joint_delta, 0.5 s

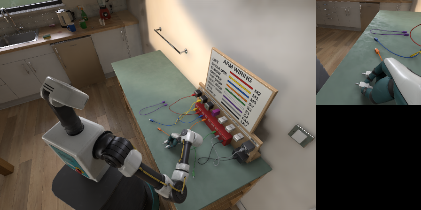R joints 1 45 106 93 -84 -21, 341 -259 22, -43 40 -81, 68 73 0, 0, tips 16 36 124, 16 57 126, 7 44 65, -10 41 58, -21 40 52. Torso joints 349. Base. Camera -194 -515 1039, 60 35 -72, 45 -89 -6

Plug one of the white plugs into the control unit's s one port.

R394683542660630454501t501515495i503483494m500501497r499501499l500500499 B500500500
